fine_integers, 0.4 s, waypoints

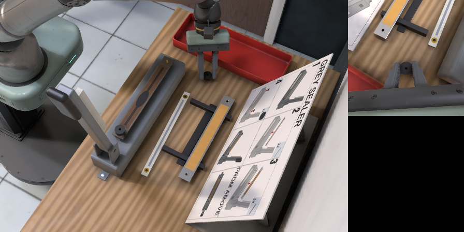R 578 181 22, 29 -47 -83, -85 -53 0, 24. Camera 838 -514 1097, -23 43 -87, 88 47 0
57768,18140,2214,24176,-13432,7304,2381

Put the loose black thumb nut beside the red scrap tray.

57699,18141,1583,24207,-13432,7299,0
